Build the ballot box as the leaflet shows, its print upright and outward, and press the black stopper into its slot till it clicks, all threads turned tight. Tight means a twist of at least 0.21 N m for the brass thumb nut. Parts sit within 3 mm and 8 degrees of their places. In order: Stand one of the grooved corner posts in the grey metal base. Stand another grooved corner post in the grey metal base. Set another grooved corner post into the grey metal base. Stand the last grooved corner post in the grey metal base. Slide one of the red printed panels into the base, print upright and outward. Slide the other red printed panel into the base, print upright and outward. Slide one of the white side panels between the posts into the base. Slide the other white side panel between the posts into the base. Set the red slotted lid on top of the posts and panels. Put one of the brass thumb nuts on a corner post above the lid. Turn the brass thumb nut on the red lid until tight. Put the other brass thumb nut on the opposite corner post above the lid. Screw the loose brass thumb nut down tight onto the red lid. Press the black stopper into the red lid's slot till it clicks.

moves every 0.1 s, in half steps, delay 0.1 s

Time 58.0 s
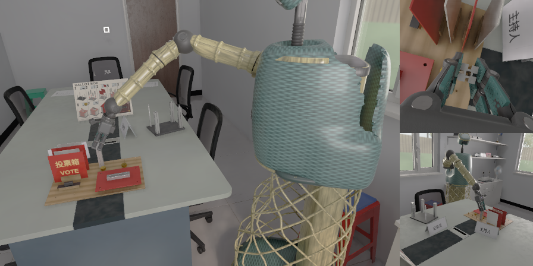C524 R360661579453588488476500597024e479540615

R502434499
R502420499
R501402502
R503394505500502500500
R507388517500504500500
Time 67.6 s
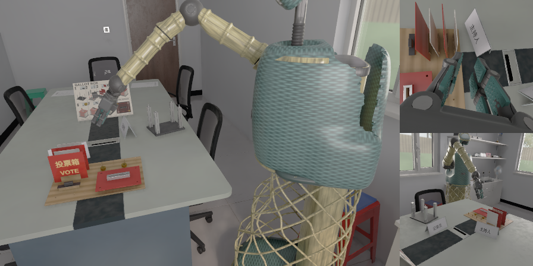C524 R362628583442581503506500600025e489508599

R434492393498472505500
R436500396498474505500
R441524411497476504500
R447550426497480504500
R461570453499488503500
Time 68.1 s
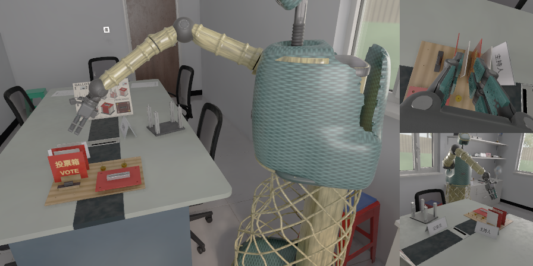C524 R345628555441580489481500598022e479528600

R475578475499494503500
R487566489
R493548499
R496524502
R501508502
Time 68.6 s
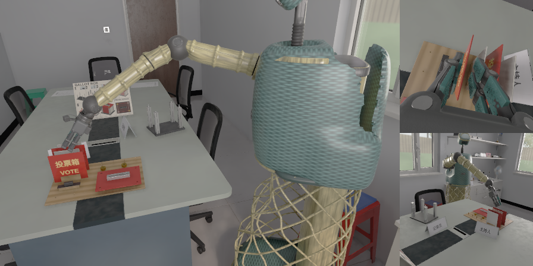C524 R338645548441579485475500597022e472545596

hold
R502500499
R497502499
R489514497
R484526495
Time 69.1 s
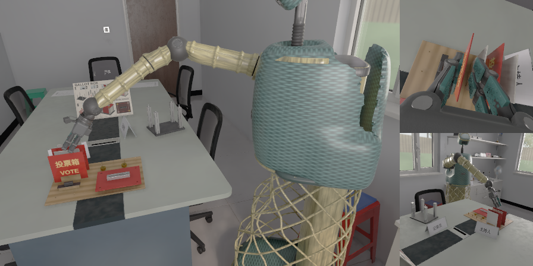C524 R338647549440579485475500597022e472546595

R478536493
R474536494
R474534494
R477530494
R482526496
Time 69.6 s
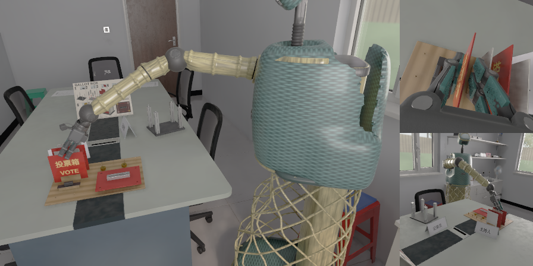C524 R331656547441579485475500597022e468562591

R486520496
R492510498
R497502499
hold
R502500499500500500478
